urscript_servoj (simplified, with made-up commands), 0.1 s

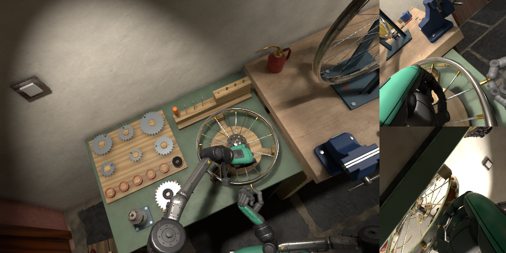R joints 39 11 -98 85 -68 -76 21, 446 80 72, 92 -38 12, 37 92 10, 0, tips 19 35 107, 19 54 108, 6 45 64, -10 42 57, -22 41 52. L joints 92 35 -115 73 -36 46 108, 527 91 81, -5 -10 -99, -14 99 -9, 0, tips 17 -39 106, 19 -52 108, 7 -44 65, -10 -42 57, -22 -42 52. Torso joints 331. Base. Camera 245 219 1181, 40 6 -91, -12 -99 -11
right: servoj([0.6826, 0.1912, -1.7135, 1.4877, -1.1792, -1.3328, 0.3689])
right: rq_move(255)
right: set_thumb([0.019, 0.035, 0.107])
right: set_index([0.019, 0.054, 0.108])
right: set_middle([0.006, 0.045, 0.064])
right: set_ring([-0.010, 0.042, 0.057])
right: set_little([-0.022, 0.041, 0.052])
left: servoj([1.6032, 0.6151, -2.0092, 1.2686, -0.6300, 0.7981, 1.8793])
left: rq_move(255)
left: set_thumb([0.017, -0.039, 0.106])
left: set_index([0.019, -0.052, 0.108])
left: set_middle([0.007, -0.044, 0.065])
left: set_ring([-0.010, -0.042, 0.057])
left: set_little([-0.022, -0.042, 0.052])
set_torso([0.331])
set_base([0.000, 0.000, 0.0000])

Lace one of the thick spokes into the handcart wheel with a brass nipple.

right: servoj([0.6825, 0.1921, -1.7105, 1.4917, -1.1775, -1.3330, 0.3712])
right: set_thumb([0.019, 0.039, 0.104])
right: set_index([0.020, 0.051, 0.107])
right: set_middle([0.006, 0.045, 0.065])
right: set_little([-0.021, 0.041, 0.052])
left: servoj([1.6041, 0.6165, -2.0102, 1.2729, -0.6311, 0.7958, 1.8808])
left: set_thumb([0.018, -0.043, 0.104])
left: set_index([0.019, -0.049, 0.107])
left: set_middle([0.007, -0.045, 0.065])
left: set_ring([-0.010, -0.043, 0.057])
left: set_little([-0.021, -0.041, 0.053])
